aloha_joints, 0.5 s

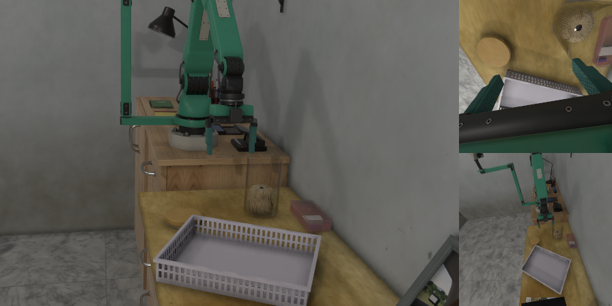R joints -4 15 120 37 0, 404 29 939, 13 1 -99, -7 100 0, 110. Camera 1659 -310 1314, -93 25 -28, 24 97 6
[-0.072, 0.268, 2.101, 0.642, 0.007, 1.00]

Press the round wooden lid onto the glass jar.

[0.189, 0.532, 1.965, 0.613, 0.000, 1.00]
